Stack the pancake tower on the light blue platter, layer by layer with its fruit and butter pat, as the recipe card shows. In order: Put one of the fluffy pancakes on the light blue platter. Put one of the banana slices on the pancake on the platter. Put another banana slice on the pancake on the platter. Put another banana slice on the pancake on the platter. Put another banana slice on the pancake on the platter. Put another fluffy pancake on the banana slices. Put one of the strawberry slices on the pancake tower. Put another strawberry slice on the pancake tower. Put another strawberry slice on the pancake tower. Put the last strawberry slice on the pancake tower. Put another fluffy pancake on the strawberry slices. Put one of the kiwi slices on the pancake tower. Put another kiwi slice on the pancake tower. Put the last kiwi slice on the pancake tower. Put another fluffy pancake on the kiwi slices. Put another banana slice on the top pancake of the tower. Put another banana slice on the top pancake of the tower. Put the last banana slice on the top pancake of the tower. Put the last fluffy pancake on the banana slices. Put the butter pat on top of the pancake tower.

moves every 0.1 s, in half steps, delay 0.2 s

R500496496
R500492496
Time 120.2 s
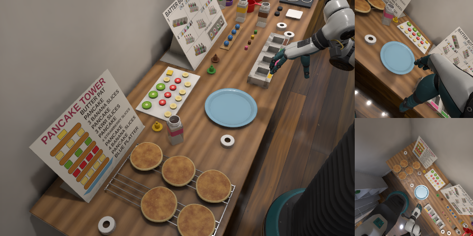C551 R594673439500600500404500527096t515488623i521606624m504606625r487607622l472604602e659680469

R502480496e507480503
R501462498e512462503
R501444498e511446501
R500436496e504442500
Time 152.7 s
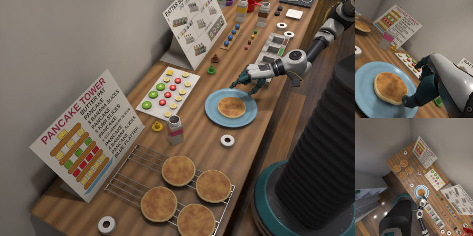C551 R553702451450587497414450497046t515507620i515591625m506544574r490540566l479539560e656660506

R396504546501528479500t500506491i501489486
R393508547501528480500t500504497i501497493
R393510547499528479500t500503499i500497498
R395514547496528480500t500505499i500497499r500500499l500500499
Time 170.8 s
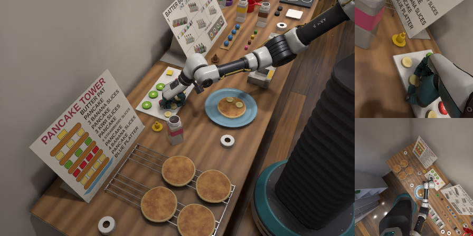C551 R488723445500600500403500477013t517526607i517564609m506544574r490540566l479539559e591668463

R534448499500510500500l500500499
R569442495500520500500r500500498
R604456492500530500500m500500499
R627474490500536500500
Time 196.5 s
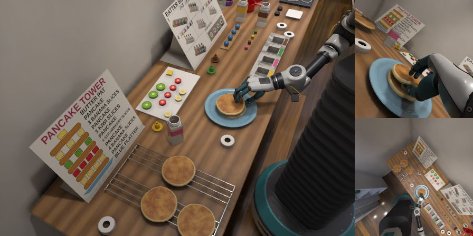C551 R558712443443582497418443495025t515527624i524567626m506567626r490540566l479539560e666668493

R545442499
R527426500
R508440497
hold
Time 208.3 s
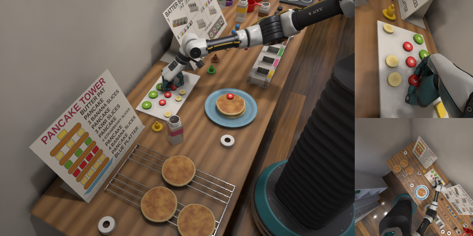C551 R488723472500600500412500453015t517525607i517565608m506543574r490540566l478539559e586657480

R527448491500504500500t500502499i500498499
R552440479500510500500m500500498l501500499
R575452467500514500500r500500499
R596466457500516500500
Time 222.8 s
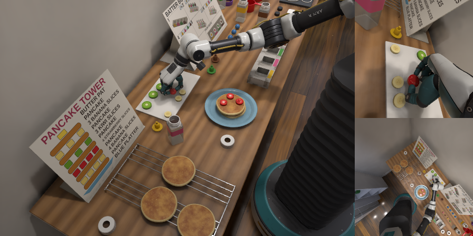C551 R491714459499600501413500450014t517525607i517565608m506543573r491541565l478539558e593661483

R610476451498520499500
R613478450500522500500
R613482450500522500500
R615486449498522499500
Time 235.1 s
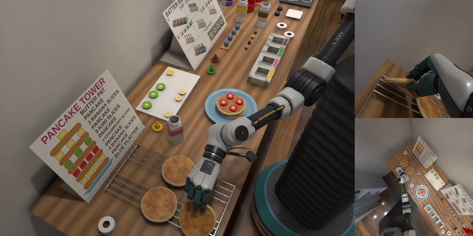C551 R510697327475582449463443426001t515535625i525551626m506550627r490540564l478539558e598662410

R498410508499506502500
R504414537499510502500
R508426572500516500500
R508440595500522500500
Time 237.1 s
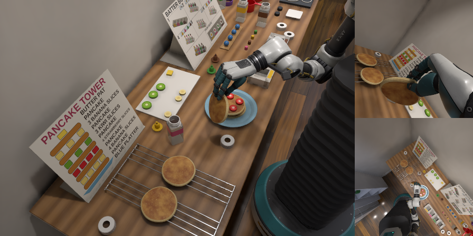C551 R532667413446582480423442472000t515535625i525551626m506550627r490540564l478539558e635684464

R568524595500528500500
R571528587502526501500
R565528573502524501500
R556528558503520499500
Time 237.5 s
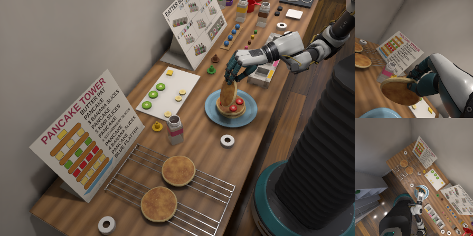C551 R543671430443582488420442484000t515535625i525551626m506550627r490540564l478539558e645678484

R541524540501514498500
R527520526501510498500
R514514513
hold
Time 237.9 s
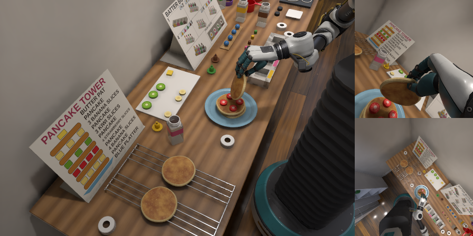C551 R553676443442582495419442494000t515535625i525551626m506550627r490540564l478539558e654663504

hold
hold
hold
hold
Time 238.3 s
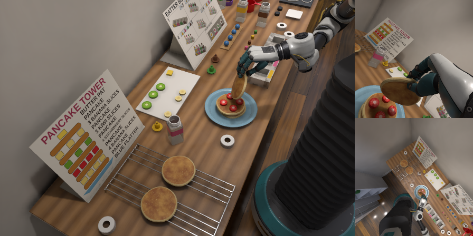C551 R554677444443582496418442495000t515535625i525551626m506550627r490540564l478539558e655661505

R498498495
R495500491
hold
hold
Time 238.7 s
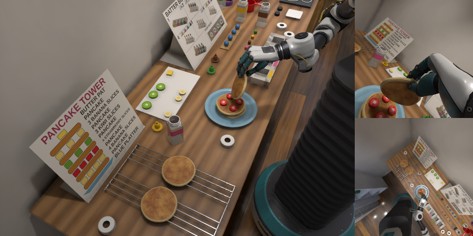C551 R554677444443582496418442495000t515535625i525551626m506550627r490540564l478539558e655662505

hold
hold
hold
hold
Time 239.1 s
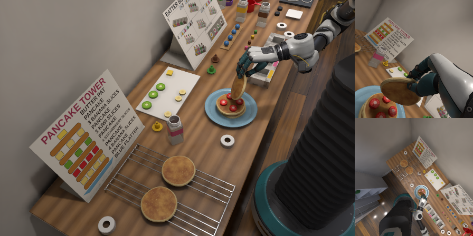C551 R553677443443582496418443495000t515535625i525551626m506550627r490540564l478539558e655663504

hold
R480500495
R459502494
R442504492
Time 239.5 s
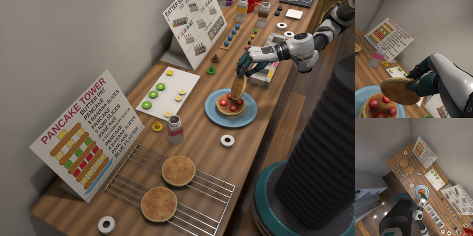C551 R553677443443582496418443495000t515535625i525551626m506550627r490540564l478539558e654663504

R437506492
R442512492
R449520491
R470534492500502500500
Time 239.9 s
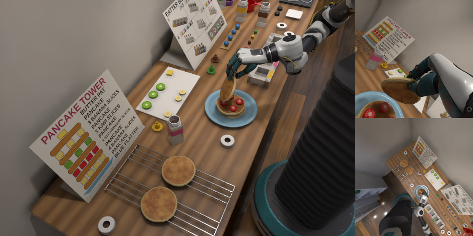C551 R543679443443582496418443495000t515535625i525551626m506550627r490540564l478539558e646665504

R494546495
R523548498
R540542499
R551538500
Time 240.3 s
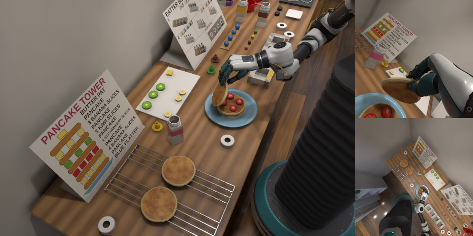C551 R539687442443582497418443496000t515535625i525551626m506550627r490540564l478539558e646670497

R549538499
R547540498
R546542497
R543546498
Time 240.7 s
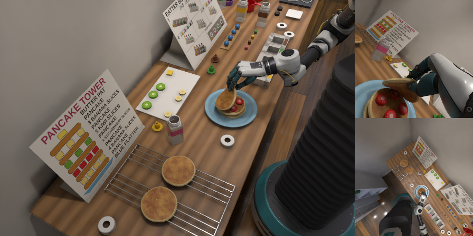C551 R548695443442582497418442496000t515535625i525551626m506550627r490540564l478539558e657669496

R538548498
R531544499
R527538500
R514522498
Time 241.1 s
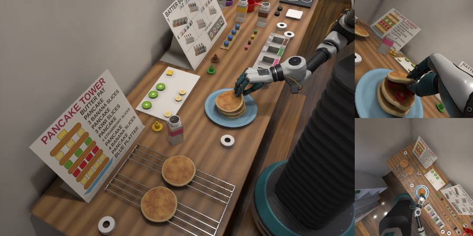C551 R555703443442582497418442496000t515535625i525551626m507550627r490540564l478539558e664668494

R506510496
hold
hold
hold
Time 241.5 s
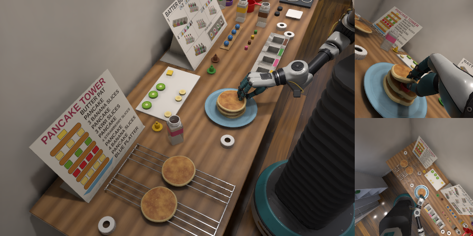C551 R558707443443582497418442496000t515535625i525551626m507550627r490540564l478539558e667667494

hold
hold
R500496500
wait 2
R499498497
hold
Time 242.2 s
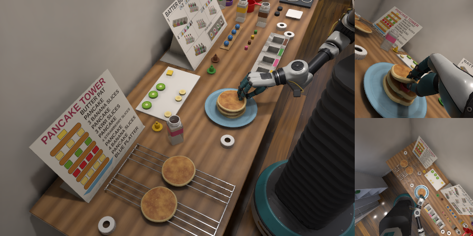C551 R558707443443582497418443496000t515535625i525551626m507550627r490540564l478539558e666667495

hold
Rt500505499i499499500m500498498
Rt500500499i500505500m500505498r500500501l500500501
Rt500494499i499507499m500513498r500500502
Rt500492499i500512500m500515499l500500502
Rt500492500i500514500
Rt500496500i500510499m500505500
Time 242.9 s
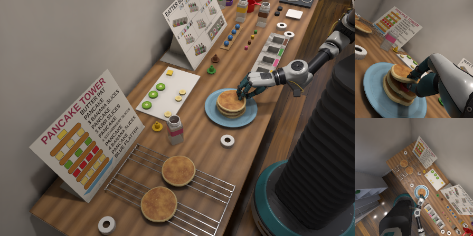C551 R558707443443582497418443496009t515532624i524555626m507559625r490540565l478539559e666667495

Rt500499500i500503499
hold
R512494499
R534488499
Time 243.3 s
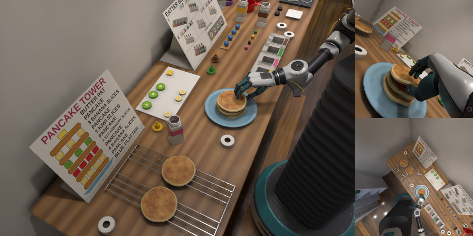C551 R558707443443582497418443496024t515527624i524566625m507567625r490540566l478539560e666667495

R540464499503502499500
R526428501501504498500
R480420508502508492500
R432446521500512482500
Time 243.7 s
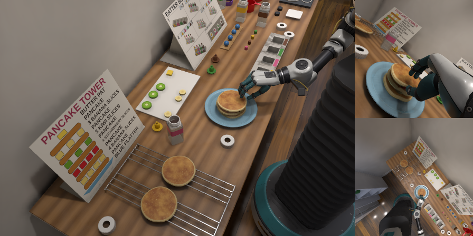C551 R563703444443582498418443496024t515527624i524566625m507567625r490540566l478539560e672664495

R396482528500518476500
R381498532500520471500
R378506533500522471500
R382512534499522471500
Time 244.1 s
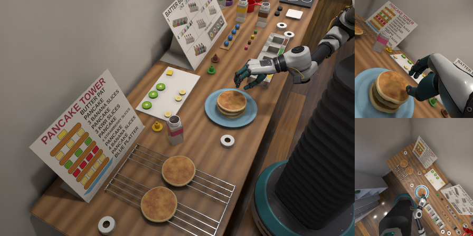C551 R551695448453588501412453503024t515527624i524566625m507567625r490540566l478539560e653668499

R383518535498522472500
R383522535497522474500
R383528535496522476500
R385532536494522475500
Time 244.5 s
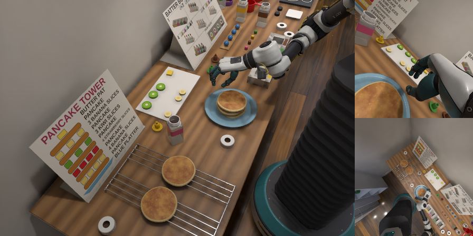C551 R530698455471595505406470516024t515527624i524566625m507567625r490540566l478539560e627668498

R385532536494522475500
R388532535494522475500
R396530532492520479500
R408528529493516481500
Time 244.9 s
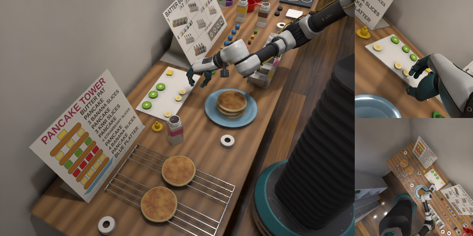C551 R512704461486599504405485528024t515527624i524566625m507567625r490540566l478539560e613669490

R434520522495512487500
R466508510
hold
hold
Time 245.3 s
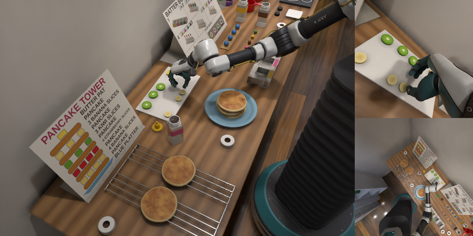C551 R494710466501600500408500539024t515527624i524566625m507567625r490540566l478539560e595667474

hold
hold
hold
R504496500
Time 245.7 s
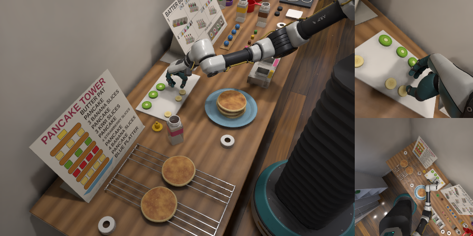C551 R493710467500600501408500539024t515527624i524566625m507567625r490540566l478539560e595667474

R504496500
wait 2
Ri500501500
Rt500496501i499506502m499496498
Rt499484502i497519503m498484486
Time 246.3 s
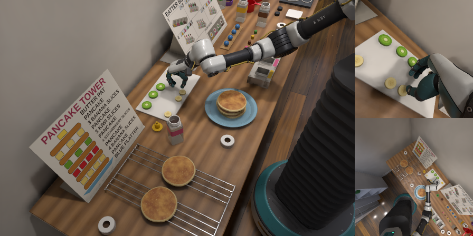C551 R494710467500600501408500539024t515527624i524566625m507567625r490540566l478539560e595667475

Rt500472501i494530500m499479469
Rt500468498i495530497m501483459
Rt501475497i494521496m501492469
Rm501500483
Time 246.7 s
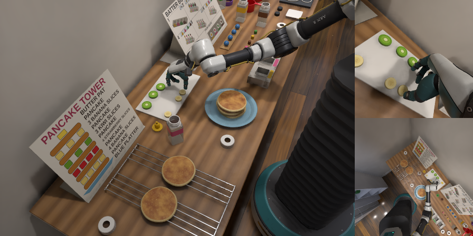C551 R493710467500600501408500539047t515507626i520591627m505547601r490540566l478539560e595667475

Rm500500492
hold
hold
Rm500500499 B506502496
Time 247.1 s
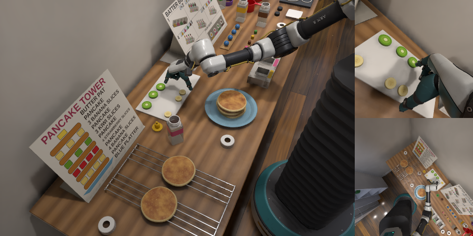C551 R493710467500600501408500539071t515488623i515604624m506544575r490540566l478539560e595667475

B516505489
B528509480
B536511474
B542513471
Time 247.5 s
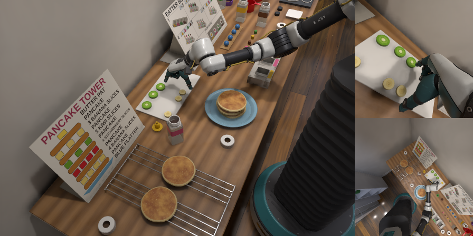C551 R492710468500600501409500542071t515488623i515604624m506544574r490540566l478539560e593667472

B543513471
B541513472
B535511475
B525508482
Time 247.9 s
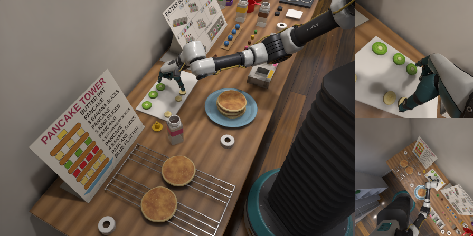C551 R484710467500600501413500549071t515488623i515604624m506544574r490540566l478539560e587667464

B514504490
hold
hold
hold
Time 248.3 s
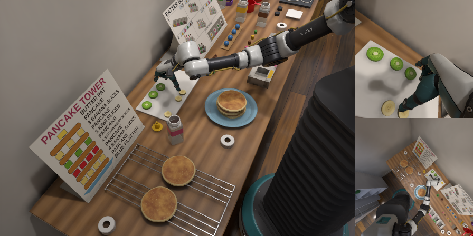C551 R482711468500600501415500552071t515488623i515604624m506544574r490540566l478539560e584667463

hold
hold
hold
hold
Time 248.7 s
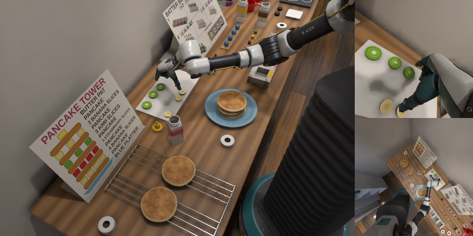C551 R482710469500600501415500552071t515488623i515604624m506544574r490540566l478539560e584667462

hold
hold
hold
hold
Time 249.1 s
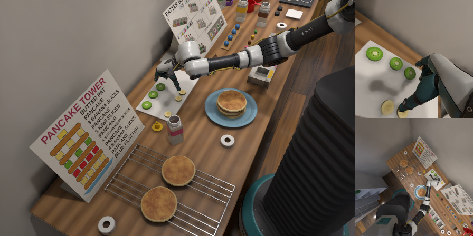C551 R482710469500600501415500552071t515488623i515604624m506544574r490540566l478539560e584667462

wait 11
R499498502t500505501i500498501
R496502503499500502500t500516501i500488501
R493504505t500516500
R490504506t500513495i500488496
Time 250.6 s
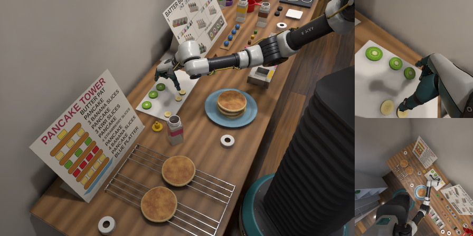C551 R481711469500600501415500552063t516494624i515599626m506544574r490540566l478539560e584667462

R488504507t500510489i500489488
R488506507t500510488i500490489
R487508509t500509499i500493499m500500499r500500499l501500499
R487510509500502500500t500500497i500499495m501500500r499500500l501500500
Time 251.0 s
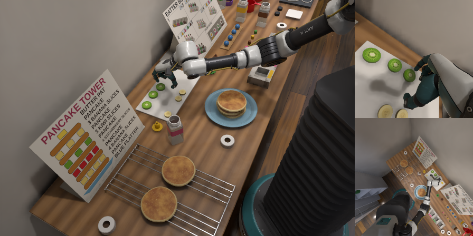C551 R479712471500600500415500552036t516512615i515582616m506544574r490540566l478539560e582666460

R486510511t500503496i500498499m500500499
R489510510t500511492i501490496m500500498r500500498l500500498
R489508508t500500496i500500496m499500500r500500501l500500499
R492510507t500501501i501497498m500500499r500500499
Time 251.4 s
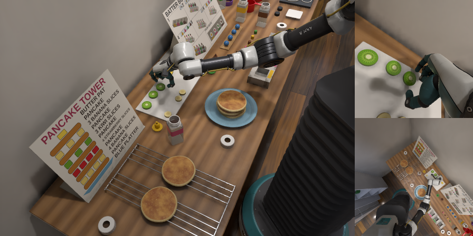C551 R476715473500600500415500553027t516518611i516577614m506544573r490540565l479539559e578665458

R493508505t500493500i500506497m500500502r500500501l500500501
R496508505t500501500i500499500m501500500r500500499
R497508501t500497499i499504500m500500501r500500501
R500506500t500498499i499502499
